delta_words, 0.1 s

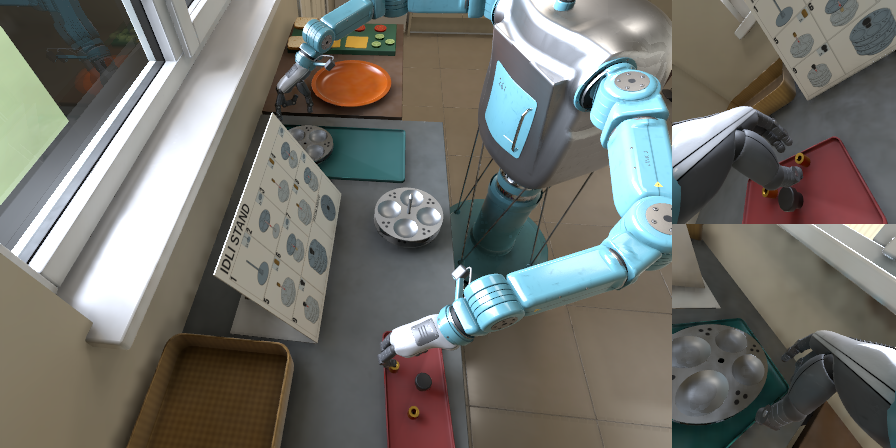R -151 731 979, 5 99 -17, -94 -1 -33, 49, tips 16 0 124, 21 93 125, 6 34 76. L 103 737 246, -5 100 -1, 97 5 24, 34, tips 15 -22 124, 24 -71 125, 7 -71 125. Base. Camera 810, -3 80 60, 100 3 0

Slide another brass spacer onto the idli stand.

R right 1 tipaway 0 close 1t500500500i500500500m500500500 L right 0 open 1t500501500i500500500m500500500 B500500500
